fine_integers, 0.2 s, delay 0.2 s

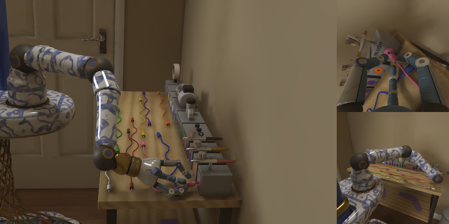R 609 -450 36, 95 1 -31, -31 1 -95, 25, tips 0 -20 147, 18 10 146, -17 10 146. Base. Camera 405 -1501 660, 13 93 -35, 99 -11 6
60920,-44977,3575,-14351,14418,-10295,2498,0,-2043,14654,1829,974,14619,-1744,1042,14641,0,0,0

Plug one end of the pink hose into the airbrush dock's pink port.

60845,-45283,3181,-14342,14421,-10286,1871,0,-1543,14655,1424,860,14696,-1346,743,14642,4,14,5
